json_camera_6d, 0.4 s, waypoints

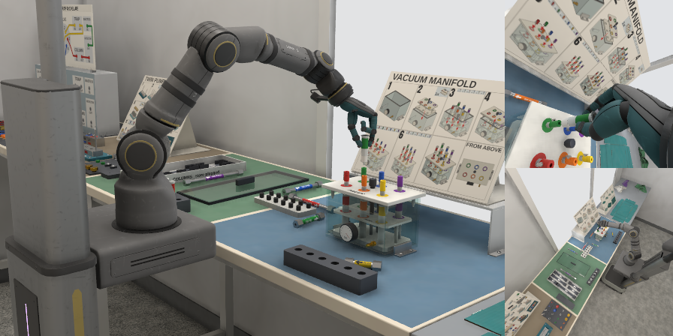R 272 -61 1652, 8 100 -1, 99 -8 13, 4, tips 13 27 104, 13 50 105, 6 37 53. Base. Camera 553, 0 -97 -23
{"arm": {"position": [0.272, -0.061, 1.652], "rotation": [-0.133, 0.017, 0.991, 0.988, -0.083, 0.134], "gripper": 0.004, "thumb": [0.013, 0.027, 0.104], "index": [0.013, 0.050, 0.105], "middle": [0.006, 0.037, 0.053]}, "base": [0.000, 0.000, 0.000]}

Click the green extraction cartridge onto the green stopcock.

{"arm": {"position": [0.271, -0.055, 1.654], "rotation": [-0.134, 0.017, 0.991, 0.988, -0.079, 0.135], "gripper": 0.000, "thumb": [0.014, 0.040, 0.100], "index": [0.015, 0.038, 0.101], "middle": [0.006, 0.037, 0.053]}, "base": [0.000, 0.000, 0.000]}
